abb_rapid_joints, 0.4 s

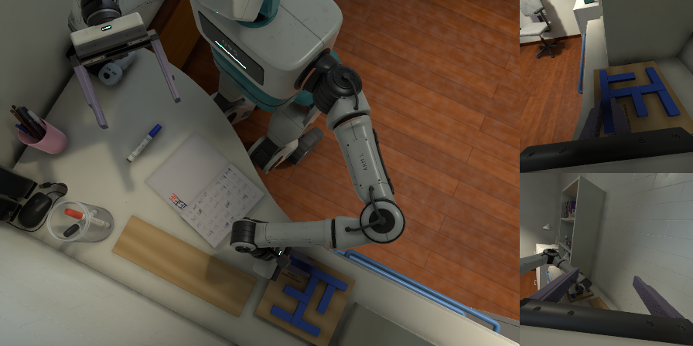R joints 67 21 -18 129 -106 74 16, 396 22 433, 39 92 -9, 92 -39 7, 128. L joints 104 61 -119 108 -109 112 152, 373 489 38, -21 68 -71, 95 30 0, 21. Torso joints 213. Base. Camera 429 350 1104, -14 -12 -98, -69 72 1
T_ROB_R: MoveAbsJ [66.5,21.2,-18.0,129.1,-106.3,74.3,16.3], vmax, fine, tool0;
T_ROB_R: g_MoveTo 128.0;
T_ROB_L: MoveAbsJ [103.7,60.9,-119.5,108.2,-109.4,111.7,152.2], vmax, fine, tool0;
T_ROB_L: g_MoveTo 20.7;
Set_torso [212.8];
Set_base [0.0,0.0,0.0];

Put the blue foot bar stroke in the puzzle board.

T_ROB_L: MoveAbsJ [103.6,60.9,-119.5,108.2,-109.5,111.6,152.3], vmax, fine, tool0;
T_ROB_L: g_MoveTo 35.7;
Set_base [-0.3,0.0,0.0];
